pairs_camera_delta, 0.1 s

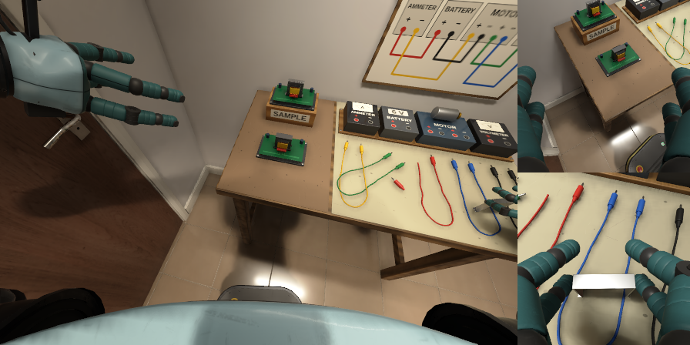R 665 64 534, -6 -33 94, 100 -6 4, 38, tips 19 -28 131, 19 26 131, -19 36 132, -19 -36 132. L -169 -126 297, 54 -19 82, 73 59 -35, 112, tips 19 66 131, 19 -66 131, -19 -66 131, -19 66 131. Base. Camera 556, 0 -56 -83

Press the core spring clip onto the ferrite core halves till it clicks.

R: position x=+0 y=-12 z=-17 rotation rx=+0.0 ry=-0.3 rz=-0.4 grip=+3 thumb thumb_x=+0 thumb_y=+0 thumb_z=-1 index index_x=+0 index_y=+3 index_z=+0 middle middle_x=+0 middle_y=-16 middle_z=-2 ring ring_x=+0 ring_y=+16 ring_z=-2 | L: position x=+0 y=+0 z=+0 rotation rx=+0.1 ry=+0.0 rz=+0.0 | base forward=+0 left=+0 turn_left=+0.0
